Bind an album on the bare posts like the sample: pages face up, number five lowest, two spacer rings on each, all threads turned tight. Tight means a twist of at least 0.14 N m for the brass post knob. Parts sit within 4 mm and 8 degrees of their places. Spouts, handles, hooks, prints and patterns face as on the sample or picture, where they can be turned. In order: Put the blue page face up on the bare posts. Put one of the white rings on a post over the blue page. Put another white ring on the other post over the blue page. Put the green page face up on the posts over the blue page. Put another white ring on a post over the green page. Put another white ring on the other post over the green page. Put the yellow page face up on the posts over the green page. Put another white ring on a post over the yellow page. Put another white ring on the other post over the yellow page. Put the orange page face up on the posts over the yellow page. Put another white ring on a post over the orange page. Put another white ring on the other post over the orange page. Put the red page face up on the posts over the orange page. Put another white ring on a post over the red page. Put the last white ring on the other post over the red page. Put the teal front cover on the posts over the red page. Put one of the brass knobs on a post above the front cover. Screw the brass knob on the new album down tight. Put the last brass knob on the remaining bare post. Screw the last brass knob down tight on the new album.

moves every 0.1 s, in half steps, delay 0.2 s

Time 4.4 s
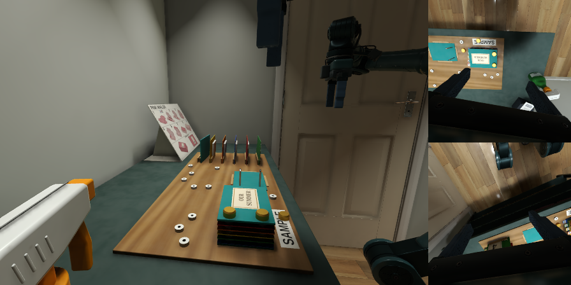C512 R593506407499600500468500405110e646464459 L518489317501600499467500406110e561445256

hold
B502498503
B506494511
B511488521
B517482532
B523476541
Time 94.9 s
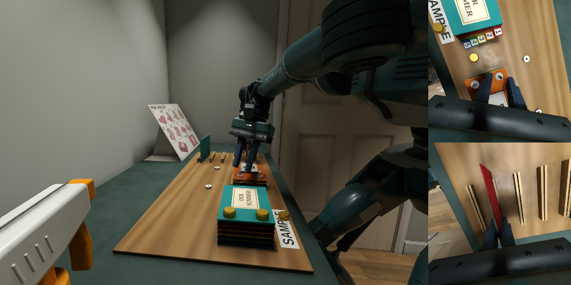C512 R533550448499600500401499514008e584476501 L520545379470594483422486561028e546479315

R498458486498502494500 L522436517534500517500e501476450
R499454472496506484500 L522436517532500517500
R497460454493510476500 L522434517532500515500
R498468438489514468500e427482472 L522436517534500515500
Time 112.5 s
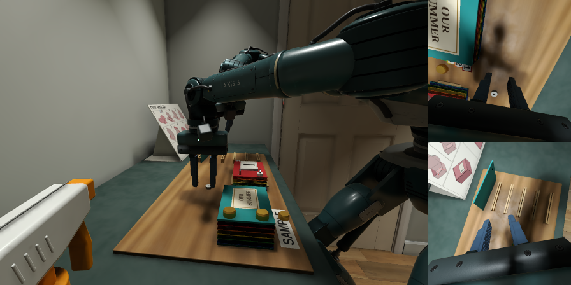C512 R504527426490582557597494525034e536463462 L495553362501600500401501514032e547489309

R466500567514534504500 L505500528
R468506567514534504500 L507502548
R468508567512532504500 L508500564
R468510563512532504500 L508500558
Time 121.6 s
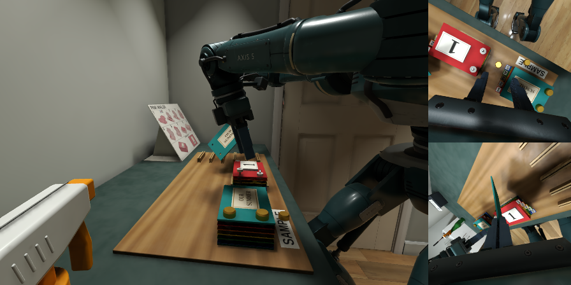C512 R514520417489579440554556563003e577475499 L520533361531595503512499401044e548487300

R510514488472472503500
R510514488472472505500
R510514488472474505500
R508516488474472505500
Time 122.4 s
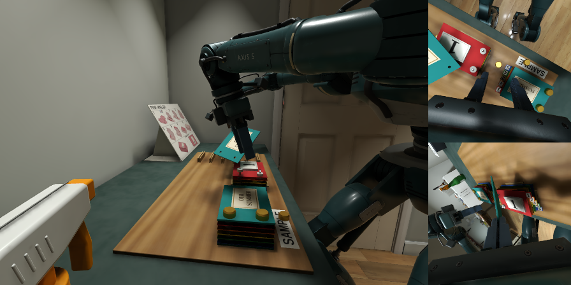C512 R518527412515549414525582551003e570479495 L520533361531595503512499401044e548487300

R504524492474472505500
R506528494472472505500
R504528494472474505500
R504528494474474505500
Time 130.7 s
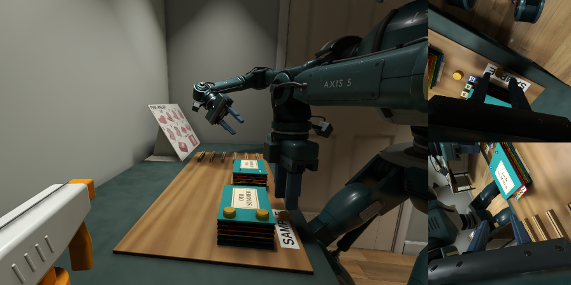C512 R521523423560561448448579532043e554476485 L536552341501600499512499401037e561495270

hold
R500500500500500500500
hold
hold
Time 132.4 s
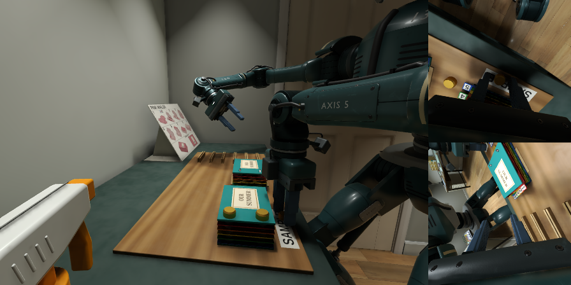C512 R521522423560562450446578532043e554476485 L536560341500600499512499401032e562498271

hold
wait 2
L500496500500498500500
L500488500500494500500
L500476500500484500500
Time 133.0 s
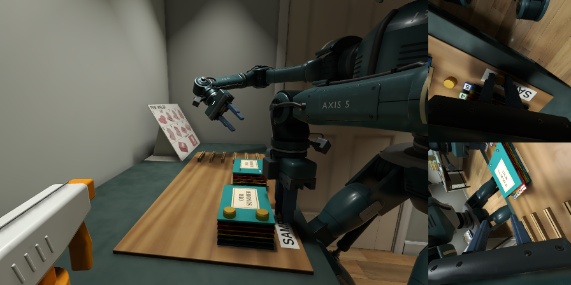C512 R521522423560562450446578532043e554476485 L536560341500600499512499401020e562498271

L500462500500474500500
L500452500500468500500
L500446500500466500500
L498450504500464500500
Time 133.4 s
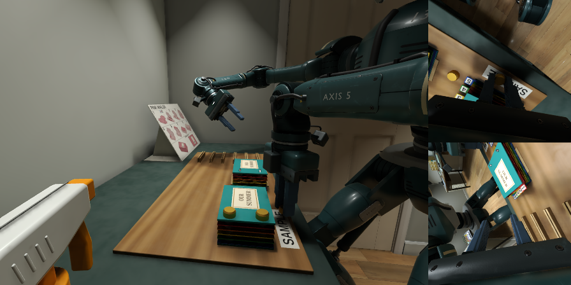C512 R521522423560562450446578532043e554476485 L536554341500600499526499403020e562496271

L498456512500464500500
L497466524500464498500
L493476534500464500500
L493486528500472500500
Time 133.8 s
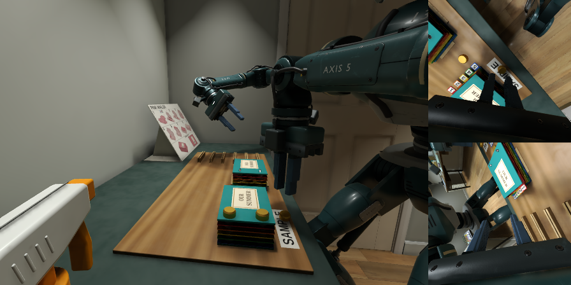C512 R521522423560562450446578532043e554476485 L536544343500600499550499414012e559493273

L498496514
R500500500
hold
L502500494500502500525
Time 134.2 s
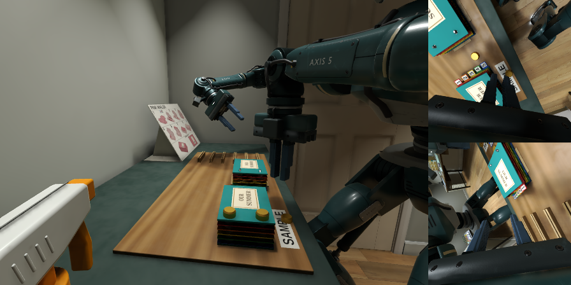C512 R521522423560562450446578532043e554476485 L535542347501600499563499423012e557493276

L505500480500508500500
L507506468500518500500
L509516462500526500500
L509528466500528500500
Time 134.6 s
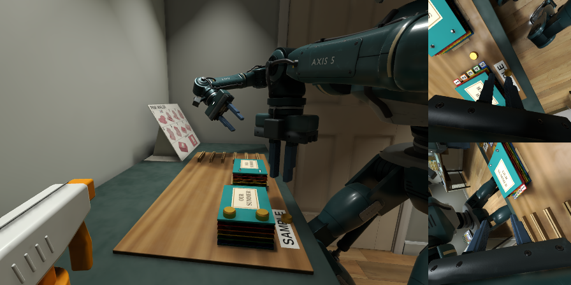C512 R521522423560562450446578532043e554476485 L535542345500600499560499420029e559493273

L505540480500528500500
L502544492500524500500
L500534498500516500500
L500520500500510500500
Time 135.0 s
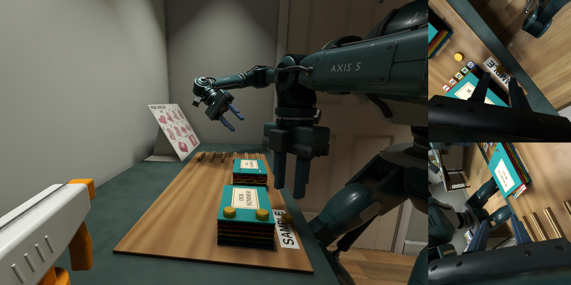C512 R521522423560562450446578532043e554476485 L537549339500600499543499410037e563496269

L500508500
L500502500
hold
hold
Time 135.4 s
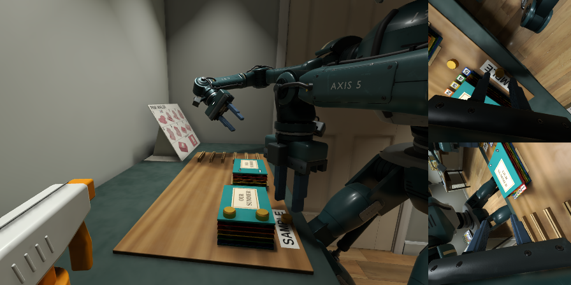C512 R521522423560562450446578532043e554476485 L537552339500600499537499407037e563497269

L500508500
L500518500
L500530500
L500534500
L500528500
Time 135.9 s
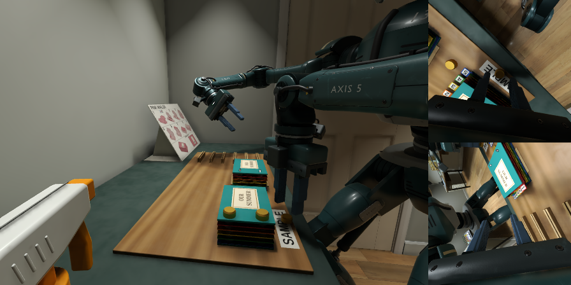C512 R521522423560562450446578532043e554476485 L537555339500600499537499407037e564499269

L500518500
L500510500
hold
hold
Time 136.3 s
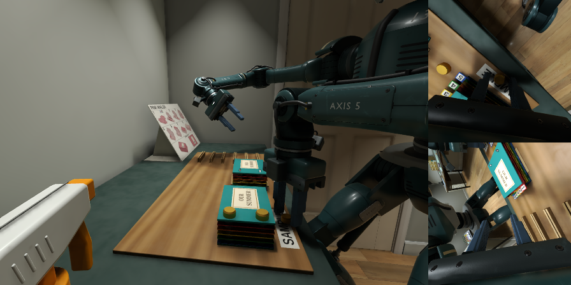C512 R521522423560562450446578532043e554476485 L537560339500600499537499407037e564501269

L502500500500498500475
hold
hold
hold
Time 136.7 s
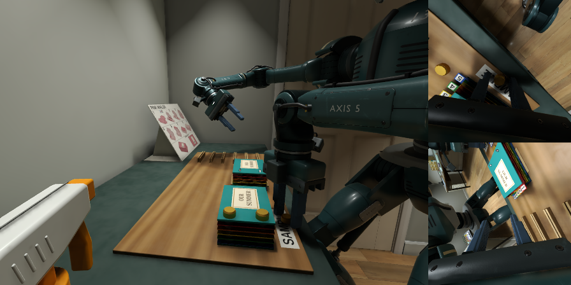C512 R521522423560562450446578532043e554476485 L537560339500600499538499407029e565501269

hold
hold
L500498500
L500490500500496500500
L498480500500490500500
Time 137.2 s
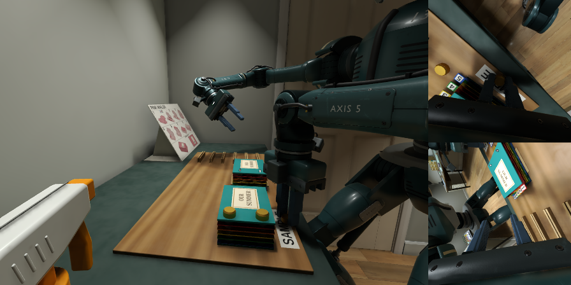C512 R521522423560562450446578532043e554476485 L537560339500600499538499407020e565501269

L498464500500482500500
L500450500500474500500e492476498
L500444504500468500500
L498444510500466500500
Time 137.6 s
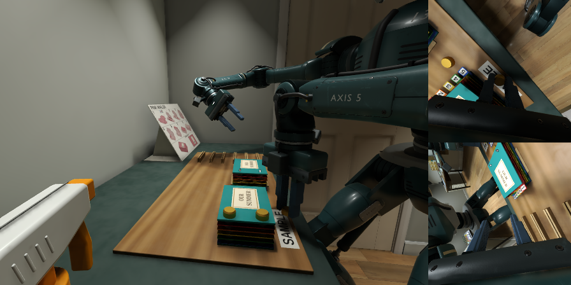C512 R521522423560562450446578532043e554476485 L537553339500600500549499413020e564498269

L495454522500466498500
L493468532500464498500
L491482544500464500500
L488492554500464502500
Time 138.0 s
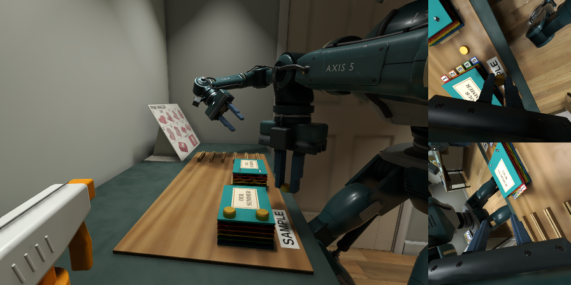C512 R521522423560562450446578532043e554476485 L536544343501600499570499428020e560495272

L486502562500466502500
L486506566500466500500
L486508566500464500500
L486506566502464500500e480504561
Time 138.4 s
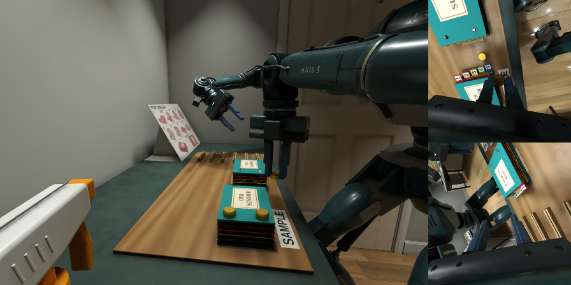C512 R521522423560562450446578532043e554476485 L533543355501600499586499449020e554497284

L486506562502468500500e482500560
L488506556500470500500
L491504542500478502500
L495502528500486502500
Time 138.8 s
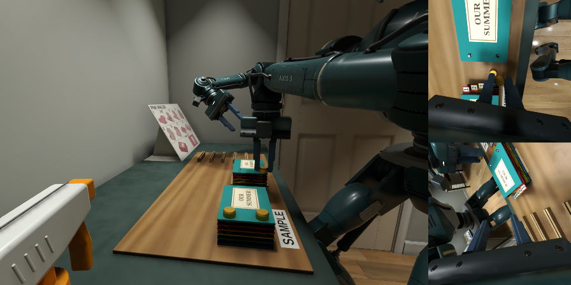C512 R521522423560562450446578532043e554476485 L531545368501600499596499471020e551498297

hold
L500500504
hold
hold
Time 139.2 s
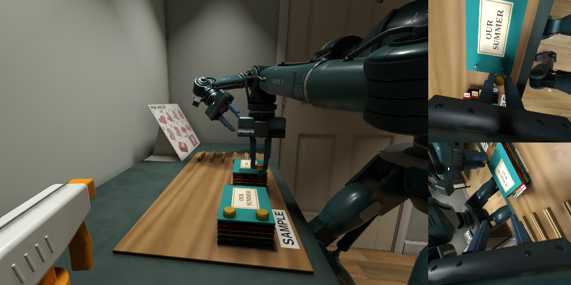C512 R521522423560562450446578532043e554476485 L530545372500600499597500477020e550498301

L500500502500494500500
L502500506500488500500
L506502514500478500500
L507502518500472500500
L508504516500474500500
L504506510500482500500
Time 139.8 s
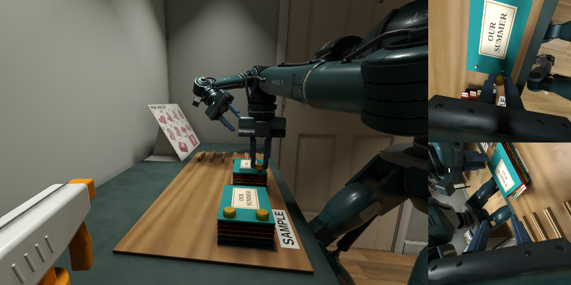C512 R521522423560562450446578532043e554476485 L531545374500600499599500489020e550499303

L502510504
L502512502502498500500
hold
L500504500
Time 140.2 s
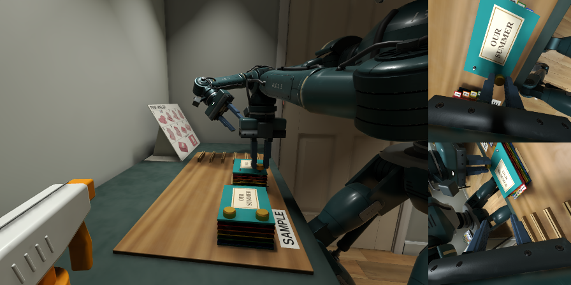C512 R521522423560562450446578532043e554476485 L531547376500600499600500500020e551501304

hold
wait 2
L500502500
L500504500
L498504500498506500500
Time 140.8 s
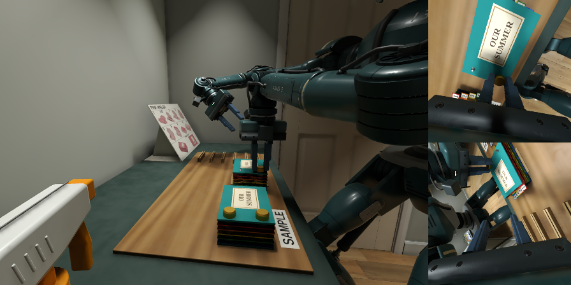C512 R521522423560562450446578532043e554476485 L532548376500600500600500500020e551501304

L498504500498542500500
L498504500500584500500
L498504500500604500500e494478494
L498504500500608500500
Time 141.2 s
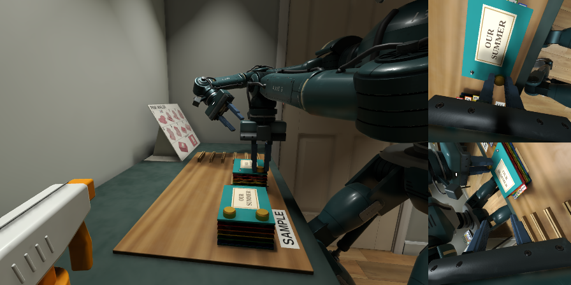C512 R521522423560562450446578532043e554476485 L532548376500600499596499471020e550500304

L498504500500608500500
L498504500500608500500
L498504500500608500500e494480498
L498504502500608500500
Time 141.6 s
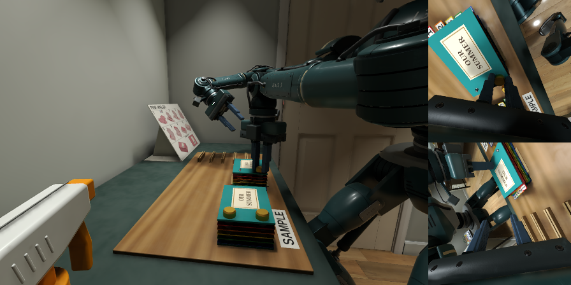C512 R521522423560562450446578532043e554476485 L532548376501600499547499412020e549496303

L498504502500610500500
L498504502500610500500
L498504502500608500500
L498504502500608500500e496482502
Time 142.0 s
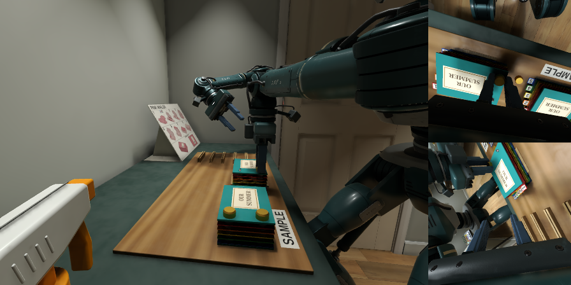C512 R521522423560562450446578532043e554476485 L532548376501600499471499404020e548492303

L498504502502610500500
L498504504502610500500
L498504504502608500500
L498504504502608500500
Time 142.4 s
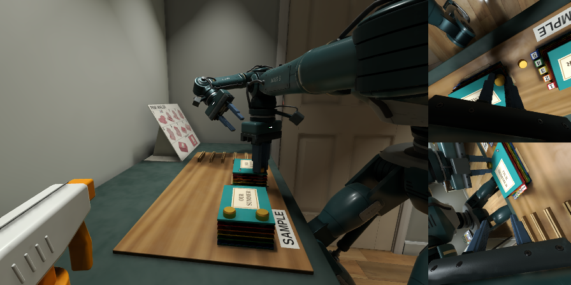C512 R521522423560562450446578532043e554476485 L532548376501600499412500453020e548489303

L500504504502608500500e498486500
L500504504502610500500
L500504504502610500500
L500504504502608500500
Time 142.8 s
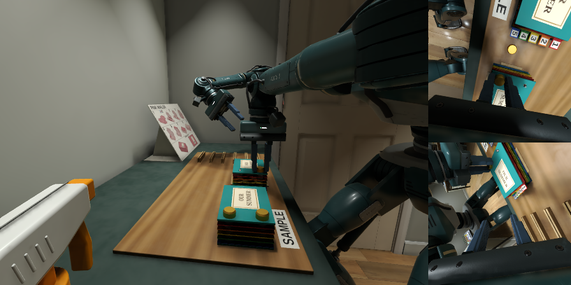C512 R521522423560562450446578532043e554476485 L532548376501600499404501529020e547487303

L500504504502610500500
L500504504500610500500
L500504502500610500500e498488502
L500504502502608500500
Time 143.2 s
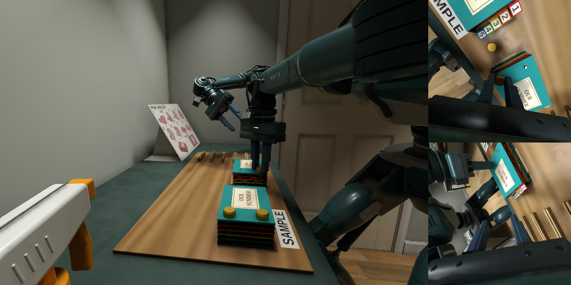C512 R521522423560562450446578532043e554476485 L531548376501600499453501588020e547486303

L500504502502608500500
L502504502500610500500
L502504502500612500500e500494500
L500502502500612500500
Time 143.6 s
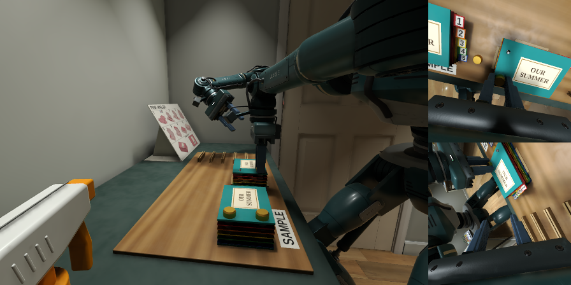C512 R521522423560562450446578532043e554476485 L531548376500600499529501596020e547484303

L500502502500614500500
L500500502500606500500e498488502
L500500500500568500500
hold
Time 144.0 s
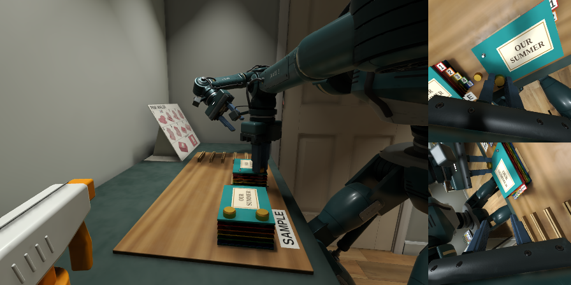C512 R521522423560562450446578532043e554476485 L531548376500600499589500545020e547482304

hold
hold
L500500500500500500510
hold
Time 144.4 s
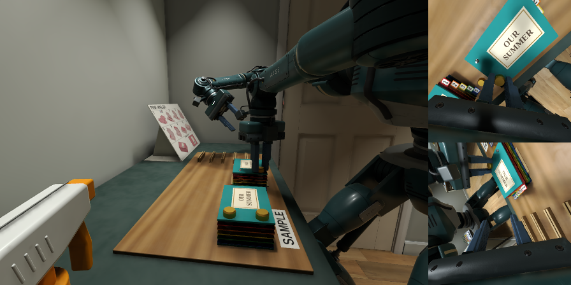C512 R521522423560562450446578532043e554476485 L531548376500600499594500535020e546481304

hold
hold
L500500500500492500500
L500500500500456500500
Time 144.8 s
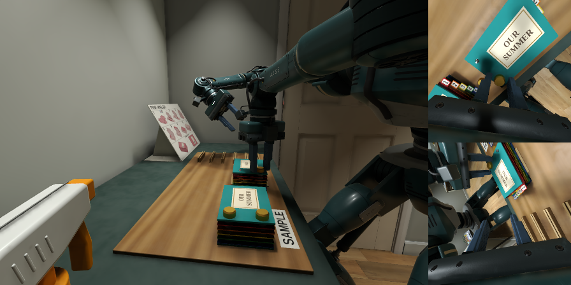C512 R521522423560562450446578532043e554476485 L531548376500600499594500535030e546481304

L500500500500418500500
L500500500500398500500
L500500500500394500500
L500502500500392500500e502506496
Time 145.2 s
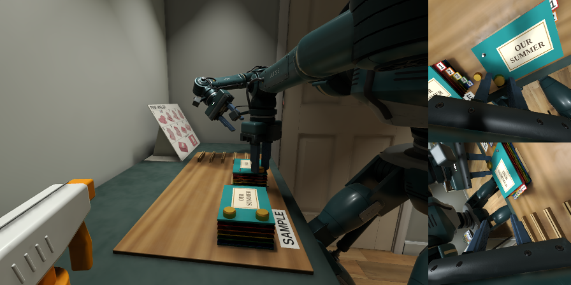C512 R521522423560562450446578532043e554477485 L531548376500600499565500576030e547483303

L500500500500392500500
L500500500500392500500
L500500500500392500500e500502500
L500500500500392500500
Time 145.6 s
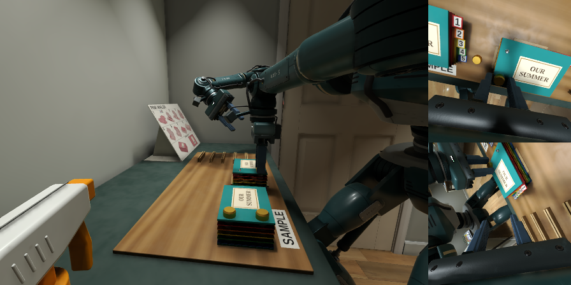C512 R521522423560562450446578532043e554476485 L532548376500600499492501600030e547484303

L500500500500392500500
L500500500500394500500
L500500500500394500500
L500500500500392500500e500504502
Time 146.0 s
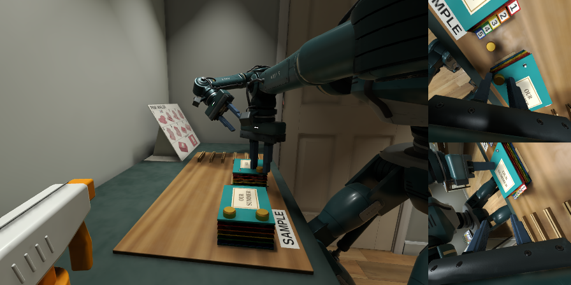C512 R521522423560562450446578532043e554476485 L532548376501600499424501565030e547486303

L500500500500392500500
L500500500500392500500
L500500500500392500500
L500500500500392500500
